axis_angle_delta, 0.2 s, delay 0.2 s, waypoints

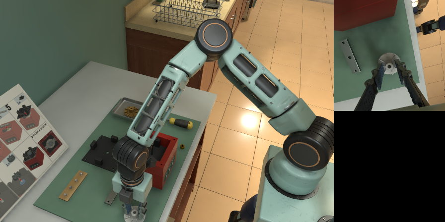R 440 196 41, 0 0 -100, -100 0 0, 34. Base. Camera 223 575 855, 24 -70 -67, -93 -36 5

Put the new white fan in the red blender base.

position: 0.0 0.0 0.1; rotation: -0.84 -0.30 -0.46 0.3; gripper: 0.0
base: 0.0 0.0 0.0
